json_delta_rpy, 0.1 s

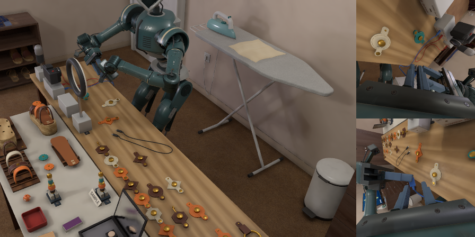R 421 44 183, -6 79 -61, 30 -57 -77, 31. L 430 91 174, 1 -70 -72, 37 -66 65, 8. Base. Camera 1174 1758 1211, -49 -64 -59, -81 58 5

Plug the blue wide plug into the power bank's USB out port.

{"right": {"position": {"x": -3.3, "y": 5.1, "z": 0.6}, "rotation": {"roll": -0.2, "pitch": -0.4, "yaw": 0.0}}, "left": {"grip": 0.00}}
